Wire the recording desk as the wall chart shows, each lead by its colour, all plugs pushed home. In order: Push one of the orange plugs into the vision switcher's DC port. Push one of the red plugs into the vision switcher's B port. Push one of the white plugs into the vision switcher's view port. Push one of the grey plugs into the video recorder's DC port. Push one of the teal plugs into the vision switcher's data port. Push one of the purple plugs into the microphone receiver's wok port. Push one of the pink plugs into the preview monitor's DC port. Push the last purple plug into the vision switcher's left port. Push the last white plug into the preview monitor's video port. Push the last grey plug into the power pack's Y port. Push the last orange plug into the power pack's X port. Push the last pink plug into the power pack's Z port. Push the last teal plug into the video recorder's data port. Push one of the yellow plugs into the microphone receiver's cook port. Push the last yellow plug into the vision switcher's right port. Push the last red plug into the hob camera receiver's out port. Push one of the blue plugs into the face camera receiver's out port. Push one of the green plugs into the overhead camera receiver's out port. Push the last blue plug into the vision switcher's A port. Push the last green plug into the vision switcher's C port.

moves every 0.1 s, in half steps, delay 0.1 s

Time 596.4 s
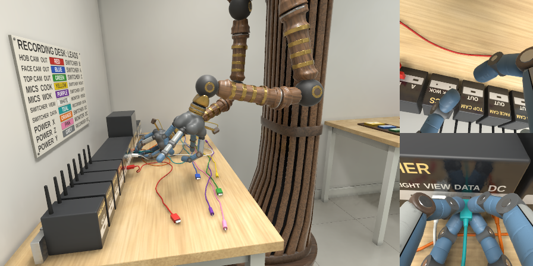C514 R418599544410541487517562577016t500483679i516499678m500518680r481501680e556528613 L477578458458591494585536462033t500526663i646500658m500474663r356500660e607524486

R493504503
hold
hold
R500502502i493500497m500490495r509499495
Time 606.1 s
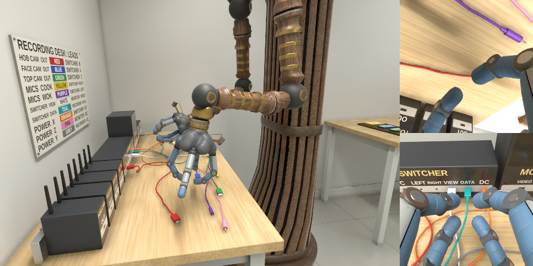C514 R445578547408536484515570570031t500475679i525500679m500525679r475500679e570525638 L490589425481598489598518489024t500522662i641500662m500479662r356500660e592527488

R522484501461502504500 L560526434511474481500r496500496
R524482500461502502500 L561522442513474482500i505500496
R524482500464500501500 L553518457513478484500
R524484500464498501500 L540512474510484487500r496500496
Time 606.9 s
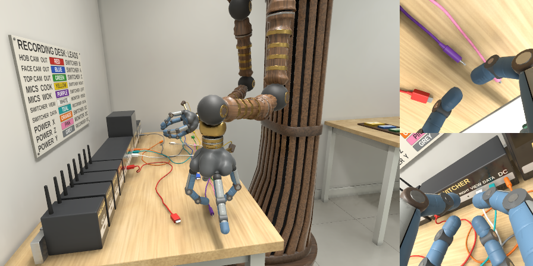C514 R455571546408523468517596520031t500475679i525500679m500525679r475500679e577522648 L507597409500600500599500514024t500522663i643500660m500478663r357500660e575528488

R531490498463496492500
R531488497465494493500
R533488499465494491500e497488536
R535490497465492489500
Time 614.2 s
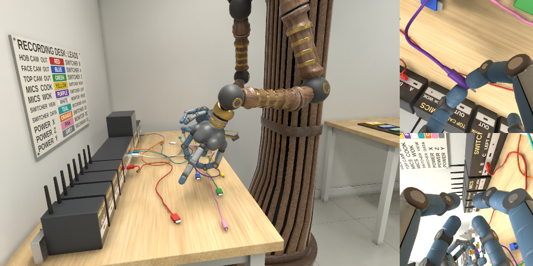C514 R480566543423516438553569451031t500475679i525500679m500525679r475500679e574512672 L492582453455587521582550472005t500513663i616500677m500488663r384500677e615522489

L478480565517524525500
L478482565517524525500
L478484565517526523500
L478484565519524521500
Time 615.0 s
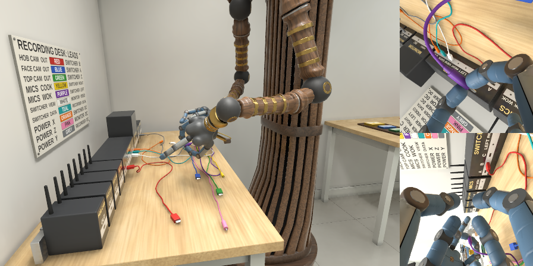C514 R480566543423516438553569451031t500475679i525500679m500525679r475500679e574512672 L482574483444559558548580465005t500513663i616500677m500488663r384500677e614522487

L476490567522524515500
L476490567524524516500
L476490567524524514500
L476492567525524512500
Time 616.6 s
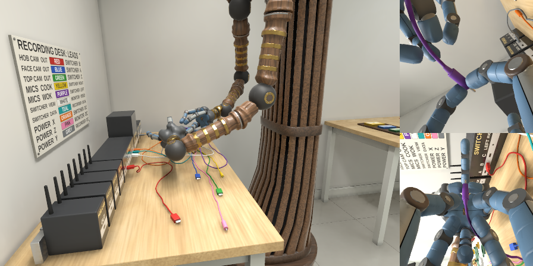C514 R480566543423516438553569451031t500475679i525500679m500525679r475500679e574511672 L464568535485493599513599509005t500513663i616500677m500488663r384500677e564527493

hold
L502500500
L502502500
L502502498
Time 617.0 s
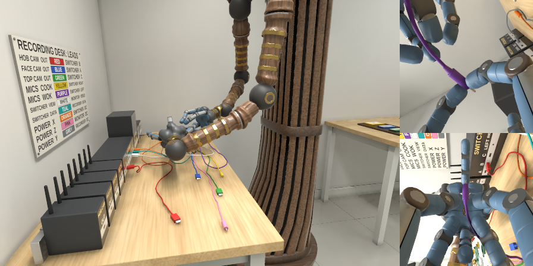C514 R480566543423516438553569451031t500475679i525500679m500525679r475500679e574511672 L464569535485493599513599509005t500513663i616500677m500488663r384500677e564527493

hold
hold
hold
hold
B500500508
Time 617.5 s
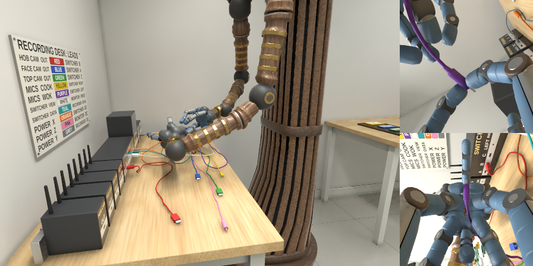C514 R480566543423516438553569451031t500475679i525500679m500525679r475500679e574511672 L464569534485493599513599509005t500513663i616500677m500488663r384500677e564527493

B500499524
B501497542
B501497552
B501497554
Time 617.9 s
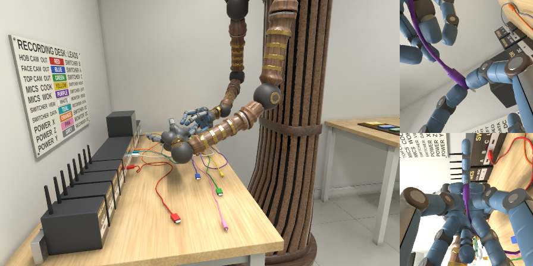C514 R482566534429516432557569456031t500475679i525500679m500525679r475500679e566511671 L467569524476493597512599510005t500513663i616500677m500488663r384500677e568527492

B500498546
B500498532
hold
hold
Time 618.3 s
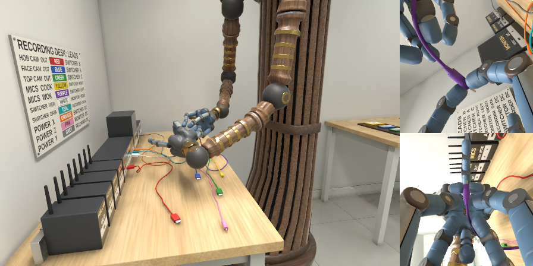C514 R485566522437516424562569463031t500475679i525500679m500525679r475500679e550511668 L471569510465493593511599511005t500513663i616500677m500488663r384500677e577527491

hold
hold
hold
hold
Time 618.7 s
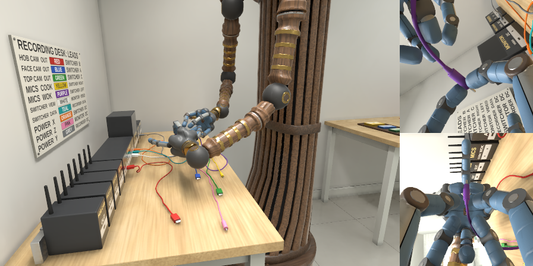C514 R485566522437516424562569463031t500475679i525500679m500525679r475500679e550511668 L471569511465493593511599511005t500513663i616500677m500488663r384500677e577527491

hold
hold
hold
R495502492
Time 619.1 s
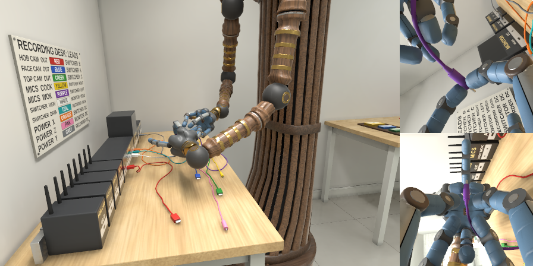C514 R485566522437516424562569463031t500475679i525500679m500525679r475500679e550511668 L471569511465493593511599511005t500513663i616500677m500488663r384500677e577527491

R485504482
R482504474499502502500
R480504473 Lt500494496m498510493
R483504477
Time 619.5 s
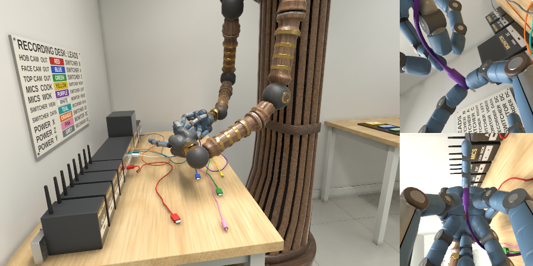C514 R482567518437515424561569462031t500475679i525500679m500525679r475500679e549514665 L471569511465494593511599511005t500513663i616500677m500488663r384500677e577527491

R485504482500500500500
R485502482
R487502484
R493500489
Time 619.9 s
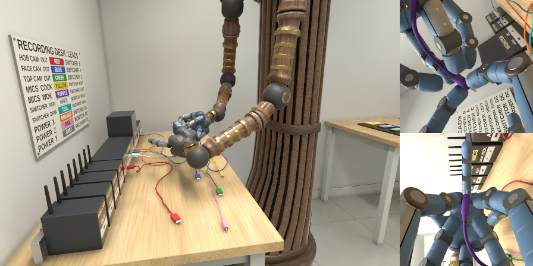C514 R478568514436514424561569462031t500475679i525500679m500525679r475500679e549516660 L471569511465493593511599511005t500513663i616500677m499488663r384500677e577527491

hold
R502500501 Lm500510493
Rt500503500i497500500m500497500r503500500
Rt500505500i495500500m500495500r505500500
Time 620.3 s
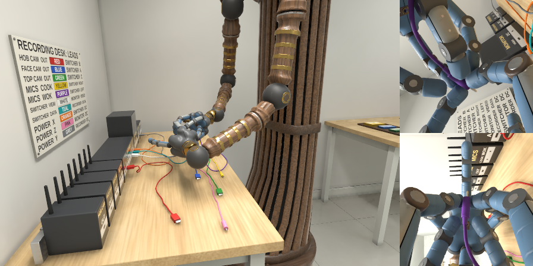C514 R477568513436515424561569462031t500475679i525500679m500525679r475500679e549517658 L471569511465493593511599511005t500513663i616500677m499488663r384500677e577527491

Rt500505500i494500500m500495500r506500500
Rt500505500i494500500m500495500r506500500
Rt500505500i494500500m500495500r506500500
Rt500505500i493500499m500495500r506500499
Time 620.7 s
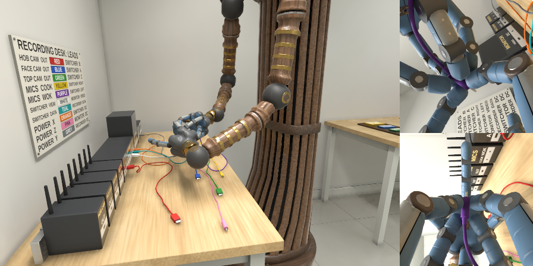C514 R477568513436515424561569462019t500481679i520500680m500520679r481500679e549517658 L471569511465493593511599511005t500513663i616500677m499488663r384500677e577527491

Rt500506500i492500499m500494500r506500500
Rt500504499i491500498m500494499r501500499
Rt500500499i490500498m500494499
Ri489500497m500499499
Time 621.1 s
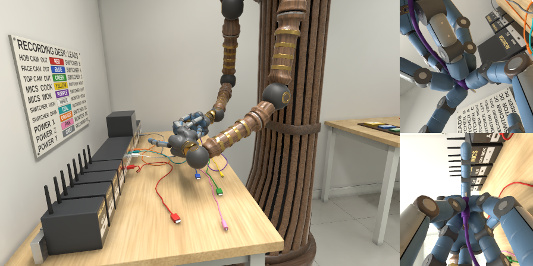C514 R477568513436515424561569462010t500485680i517500682m500515680r483500680e549517658 L471569511465494593511599511005t500512662i616500677m499488663r384500677e577527491

Ri489500498
Ri487500498
Ri487500497
Rt500504498i488500493m500493497r507500497
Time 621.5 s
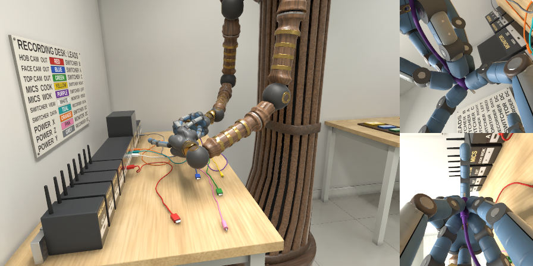C514 R477568513436515425561569462011t500484679i512500684m500515679r482500680e549517658 L471569510465494593511599511005t500512662i616500677m500487663r384500677e577527491

Rt500507496i483500488m500488494r513500493 Lm500511491
Rt500510495i479500485m500484491r518500490
hold
Rt500509495
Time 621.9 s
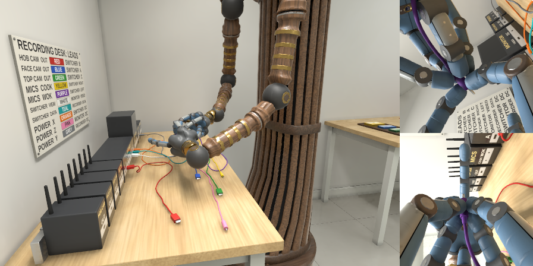C514 R477568513436515425561569462007t500486678i512500682m500512678r483500679e549517658 L471569510465494593511599511005t500511661i616500677m500487663r384500677e577527491

Lt500496498
hold
hold
Lm499512491
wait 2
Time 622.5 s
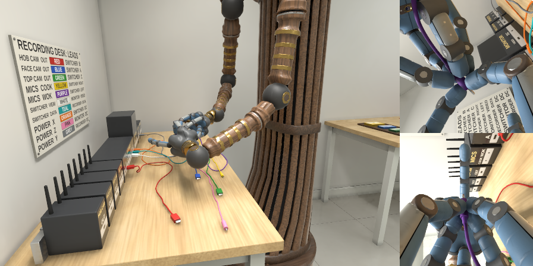C514 R477568513436515425561569462006t500486678i512500682m501512678r483500679e549517658 L471569510465494593511599511005t500511662i616500677m500487663r384500677e577527491

Lt500498499m499506496
Lt500499500m500501500
Lt500501500m500499500
Lt500502500m500499499
Lt500504500m500499499
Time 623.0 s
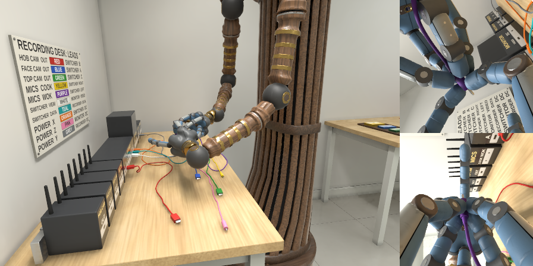C514 R477568513436515425561569462006t500486678i511500682m501512678r483500679e549517658 L471569510465494593511599511007t500511661i616500677m500485664r384500677e577527491

Lt500505501m500498499
Lt500512503i512500493m500492500r488500494
Lt500512503i517500491m499491500r481500489
Lt500510502i523500486m499493500r477500486
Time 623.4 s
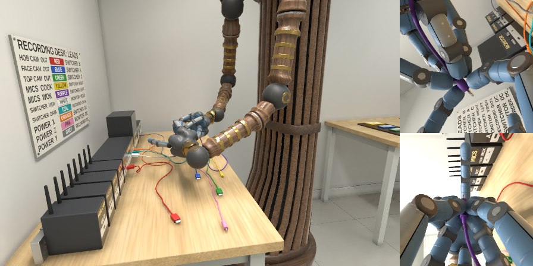C514 R477568513436515424561569462006t500486678i510500681m500512678r483500679e549517658 L471569511465494593511599511020t500520662i622500674m501480662r378500674e577527491

Rt500506497i485500491m500490495r512500494 Lt500502500i517500488m500499500r484500489
Lt500498500i510500492r489500491
R502498501 Li505500496r495500495
L505500493t500499500i506500494r494500495
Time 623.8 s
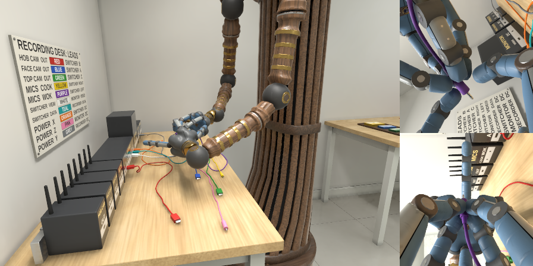C514 R477568513436515424561569462007t500486678i510500681m500512678r483499679e549517658 L471569511465493593511599511028t500524663i639500663m500476663r360500663e577527491

L510500478t500498498i504500496m500504498r495500496
R508502503503498503500 L517502459t500499500i504500497m500501500r494500495
R514506507509496510500 L520504441496498499500t500498499i501500499m500502499r498500498
R522510515517494517500 L522510425491492497500t500497498i495500505m500504497r502500502
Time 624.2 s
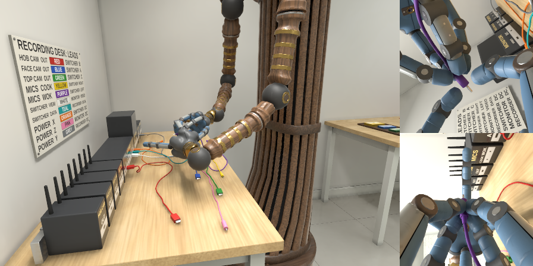C514 R478568513437515424560571464007t500486678i510500681m500512678r483499679e549517659 L473570504464494593511599511024t500522662i645500658m500479662r356500659e576527490

R528514521521492523500 L524516413483488494500t500500501i501500499m500499501r498500498
R531514524523490525500t500507496i483500490m500489493r514501493 L522516406476484489500
R531516526524490526500t500508495i482500489m500487492r515501492 L519514403476482485500r497500497
R529514526524490526500t500509495i480500488m500486492r516501491 L517512404477482483500i503500497m500499501
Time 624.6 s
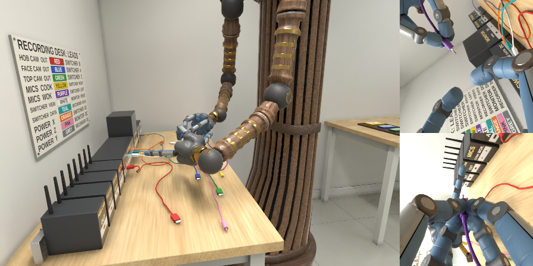C514 R483571517439517423550583478007t500486678i510500681m500512678r483499679e550515662 L477573487457506590515599501022t500521662i643500661m500479662r355500659e578527488

R526512527524490526500 L511508408475482480500i503500497
R524510526524490528500 L503500412476482478500
R523510525524492528500 L497494416477484476500i503500497
R517510528524492528500 L493492421479484475500i503500497
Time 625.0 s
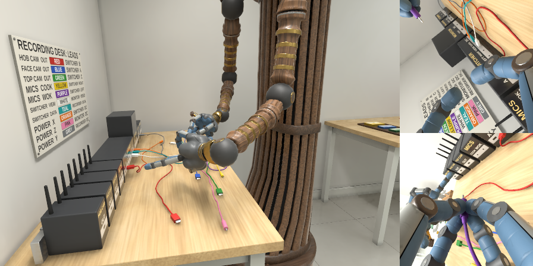C514 R489574523441519422533594498006t500486678i510500681m500512678r483500679e552512667 L479576466448528580531594487024t500522663i641500662m500478663r354500658e580527487

R516508527522492527500 L487488427480484473500
R512506526522492527500 L485488431483482472500i503500497
R508504524524494528500 L486488435483482472500i506500494
R502502522523498530500 L486490439484482475500
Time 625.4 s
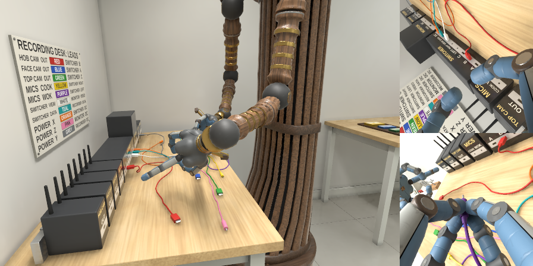C514 R492576529441521422509598519006t500486678i510500681m500512678r483500679e556509671 L476575447446552566553582479024t500522663i639500664m500478663r354500658e573526484

R497500520523500530500 L490492441484480475500
R487498517524504526500 L494496442484478475500
R475496510523512524500 L497502444486478475500
R461494501518520520500e557520451 L505506446486478474500
